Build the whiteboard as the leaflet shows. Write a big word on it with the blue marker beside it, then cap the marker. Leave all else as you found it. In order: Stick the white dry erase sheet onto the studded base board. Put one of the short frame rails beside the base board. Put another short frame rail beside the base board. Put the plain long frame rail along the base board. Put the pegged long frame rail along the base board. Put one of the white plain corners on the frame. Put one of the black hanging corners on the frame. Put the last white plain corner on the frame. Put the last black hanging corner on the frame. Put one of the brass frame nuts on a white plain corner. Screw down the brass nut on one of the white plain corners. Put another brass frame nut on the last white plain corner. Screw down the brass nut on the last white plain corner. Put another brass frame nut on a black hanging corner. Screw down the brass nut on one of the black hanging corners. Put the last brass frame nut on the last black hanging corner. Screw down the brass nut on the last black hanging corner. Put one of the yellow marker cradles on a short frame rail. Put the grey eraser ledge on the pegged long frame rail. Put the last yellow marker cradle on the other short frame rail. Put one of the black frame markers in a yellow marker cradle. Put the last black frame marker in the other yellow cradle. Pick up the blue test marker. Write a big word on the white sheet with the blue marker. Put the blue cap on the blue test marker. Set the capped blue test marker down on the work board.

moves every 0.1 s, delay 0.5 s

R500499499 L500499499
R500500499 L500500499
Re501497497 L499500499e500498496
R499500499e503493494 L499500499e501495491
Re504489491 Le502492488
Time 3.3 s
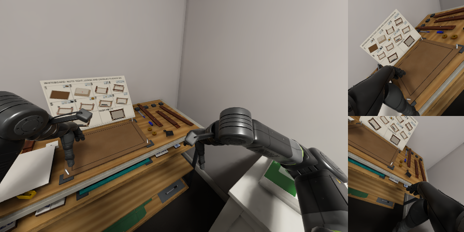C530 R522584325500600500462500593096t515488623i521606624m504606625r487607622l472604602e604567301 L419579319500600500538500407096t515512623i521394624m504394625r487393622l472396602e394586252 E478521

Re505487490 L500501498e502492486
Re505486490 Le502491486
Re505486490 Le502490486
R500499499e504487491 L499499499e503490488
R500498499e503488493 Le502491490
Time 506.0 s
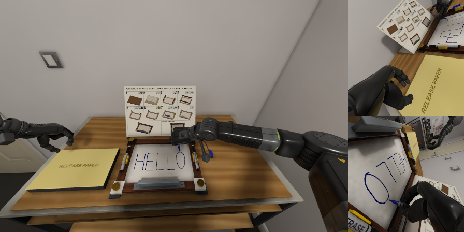C536 R504615351497584554400500495006t514536624i524556625m507557625r490543556l478542551e600564298 L381598329500600500451500413026t515474624i523433625m506432625r490460566l479461559e362550232 E492530

R529475500494509501500 L554504503500509500500
R538480500492512501500 L557504504500509500500e506496521
R544489500490514501500 L557504503500509500500e508495524
R547494500490514501500 L558504503501509500500e510495527
R548498500490515502500 L557504504501509500500e512495529
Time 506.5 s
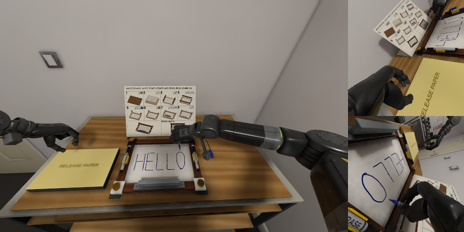C536 R506610352498584554400500496006t515536624i524556625m507557625r490543556l478542551e602562297 L388598330500600500447500415026t515474624i523433625m506432625r490460566l479461559e363550234 E492530

R549499500489515502500 L557504504500510500500
R548498500489515503500 L558501504500510500500
R548497500490515503500 L558501503500509500500
R549495500491516504500 L558500503500509500500e523497536
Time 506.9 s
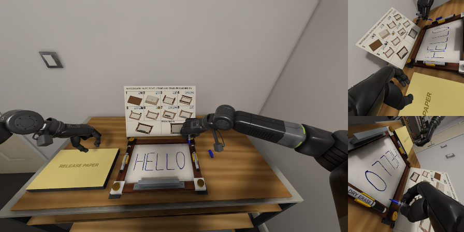C536 R520603351505590544401500512006t515536624i523557625m507557625r490543556l478542551e609558291 L411601331500600499436500423026t515474624i523433625m506432625r490460566l479461559e365549243 E492530

R550493499491516505500e515496477 L558499503500510499500e526496536
R549492499491515505500e513495478 L557498504501510499500e529495535
R548490500491514505500e511496480 L556498503501509499500e531496533
R545492499491514506500e509498483 L556500503500509500500e535497533
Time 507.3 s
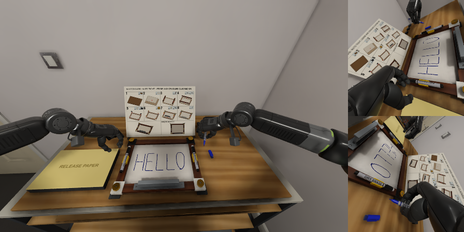C535 R543603351509596526406500535006t515536624i523557625m507557625r490543556l478542551e620557279 L438603334500600500425499434026t515474624i523433625m506432625r490460566l479461559e373548259 E492530

R541492500493513505500 L556500503500509500500
R531494500495510504500 L556498504501509500500
R520496499497507502500 L556499503501509499500
R509497499498503501500 L556498503501510499500e544503525
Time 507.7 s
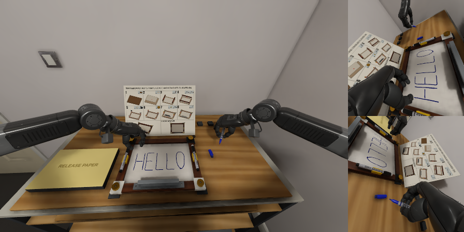C536 R563600350507599511417499555006t515536624i523557625m507557625r490543556l478542551e625555269 L462602335500600500417500445026t515474624i523433625m506432625r490460566l479461559e384545274 E492530

L556499503500510499500e548502523
R499498499 L556498504500509500500
L556499503500509500500
L556499503501509499500
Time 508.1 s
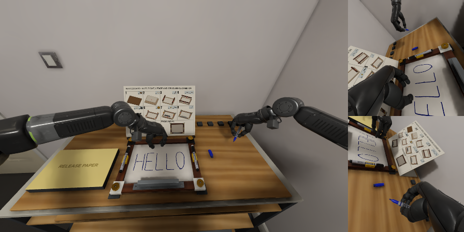C536 R578598350500600501427499568006t515536624i523557625m507557625r490543556l478542551e627555264 L485603337499600500410499456026t515474624i523433625m506432625r490460566l479461559e401546286 E492530

L556501503501509499500e557509510
L555505503501509500500e560511506
L552511503501509500500e560515501
L544520503501508499500e554520497
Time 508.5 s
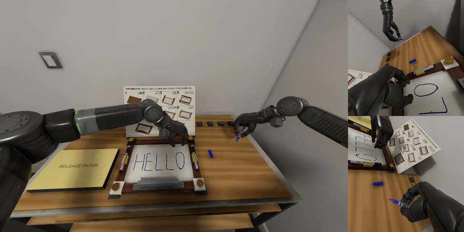C536 R580598350500600500428500570006t515536624i523557625m507557625r490543556l478542551e627555264 L509603339499600499405499469026t515474624i523433625m506432625r490460566l479461559e422548295 E492530

L535526502501506499500
L524525501501504500500
L513519500501502500500
L505511500
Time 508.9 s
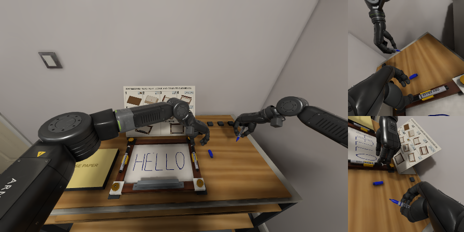C536 R579598350500600500428500569006t515536624i523557625m507557625r490543556l478542551e627555264 L530604340499600499402499481026t515474624i523433625m506432625r490460566l479461559e439551298 E492530

L500505499
hold
hold
L499499499
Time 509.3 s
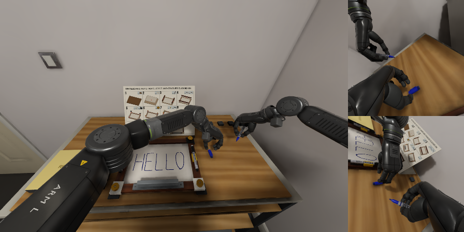C536 R579598350500600500428500569006t515536624i523557625m507557625r490543556l478542551e627555264 L546614342499600500400499490026t515474624i523433625m506432625r490460566l479461559e460561295 E492530

hold
hold
hold
hold
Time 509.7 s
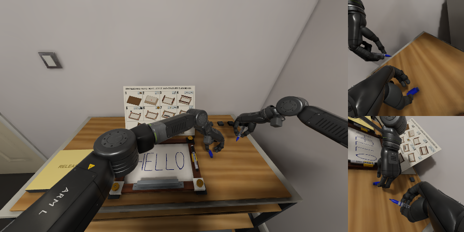C536 R579598350500600500428500569006t515536624i523557625m507557625r490543556l478542551e627555264 L547617342500600500400500490026t515474624i523433625m506432625r490460566l479461559e461562295 E492530

R498498499
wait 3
L499502498500501500500
L499506498
L499510498500502499500
L499512498500502499500
L499512498
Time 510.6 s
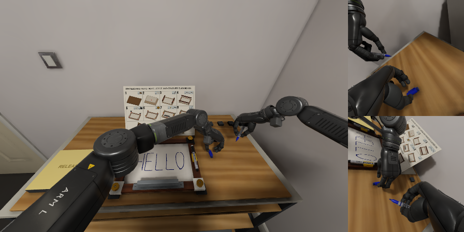C536 R579598350500600500428500569006t515536624i523557625m507557625r490543556l478542551e627555264 L547617342500600500400500490026t515474624i523433625m506432625r490460566l479461559e461562295 E492530

L499510498500501500500
L498507498
L499504498
hold
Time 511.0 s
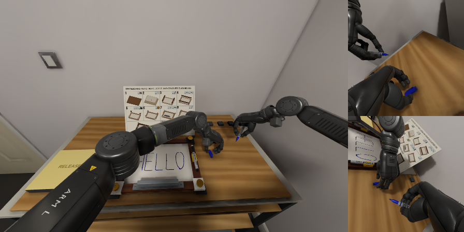C536 R579598350500600500428500569006t515536624i523557625m507557625r490543556l478542551e627555264 L547620342500600500400500493026t515474624i523433625m506432625r490460566l479461559e461564295 E492530

Lt500497500i500503500m500503500
R499499499 Lt500495500i500505500m500505500
Li500505500m500505500
Lt500494500i500505500m500505500
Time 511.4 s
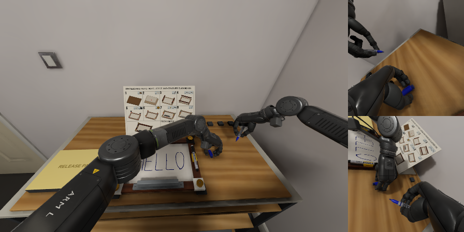C536 R579598350500600500428500569006t515536624i523557625m507557625r490543556l478542551e627555264 L547625341500600500400500494026t515474624i523433625m506432625r490460566l479461559e462567294 E492530

Lt500494500i500505500m500505500
Lt500493500i500505500m500505500
Lt500492499i500506500m500506500
Lt500490499i500506500m500506500
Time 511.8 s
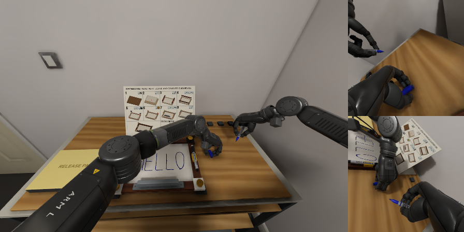C536 R579598350500600500428500569006t515536624i523557625m507557625r490543556l478542551e627555264 L547625342500600500400500494021t515473625i524437625m506437625r490460566l479461559e462567294 E492530

Ri498490497 Lt500491498i500502499m500502499
Lt501484496i499503498m499503498r500500498l500499499
Lt501478493i498506497m499506496r500500497l501500497
Lt502476492i498508497m499507496l501499497
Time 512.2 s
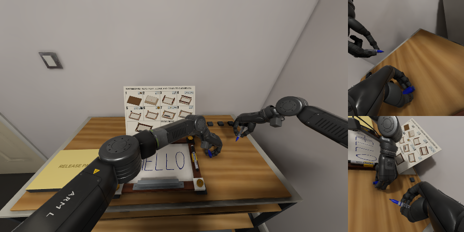C536 R579598350500600500428500569006t515536624i523557625m507557625r490543556l478542551e627555264 L547624342500600500400500494015t515472626i524441626m506442626r490460566l479461559e463567294 E492530

Li498509497m500508496r500500497
Lt501480493r500500497l501499498
Ll500500498
Lr500500497l500500498
